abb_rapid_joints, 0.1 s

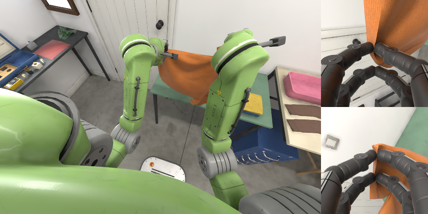R joints -29 -17 87 86 103 115 -57, 546 -120 1311, 90 -22 -37, -43 -47 -77, 0, tips 18 -4 147, 18 11 147, -18 8 147, -18 -5 147. L joints -8 -24 79 99 33 -118 43, 545 161 1227, 85 0 -53, -53 0 -85, 0, tips 18 7 146, 18 -9 148, -18 -3 146, -18 6 146. Torso joints 735. Base. Camera 90 20 1564, 47 15 -87, 30 -95 0
T_ROB_R: MoveAbsJ [-28.8,-16.7,87.4,86.0,102.7,115.5,-56.5], vmax, fine, tool0;
T_ROB_R: g_MoveTo 0.0;
T_ROB_R: Set_thumb [18.1,-3.6,147.5];
T_ROB_R: Set_index [18.4,11.1,146.8];
T_ROB_R: Set_middle [-18.4,8.3,147.2];
T_ROB_R: Set_ring [-18.4,-5.5,147.2];
T_ROB_L: MoveAbsJ [-8.5,-23.7,78.6,99.1,32.6,-118.4,43.4], vmax, fine, tool0;
T_ROB_L: g_MoveTo 0.0;
T_ROB_L: Set_thumb [18.3,6.6,146.3];
T_ROB_L: Set_index [18.4,-8.5,148.4];
T_ROB_L: Set_middle [-18.4,-3.0,146.2];
T_ROB_L: Set_ring [-18.4,6.0,145.5];
Set_torso [734.8];
Set_base [0.0,0.0,0.0];

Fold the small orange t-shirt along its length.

T_ROB_R: Set_thumb [18.5,26.5,127.0];
T_ROB_R: Set_index [18.4,-29.5,119.4];
T_ROB_R: Set_middle [-18.4,-31.8,117.8];
T_ROB_R: Set_ring [-18.4,34.5,118.1];
T_ROB_L: Set_thumb [18.3,-21.4,129.4];
T_ROB_L: Set_index [18.4,34.2,117.9];
T_ROB_L: Set_middle [-18.4,33.1,118.8];
T_ROB_L: Set_ring [-18.4,-30.0,119.7];
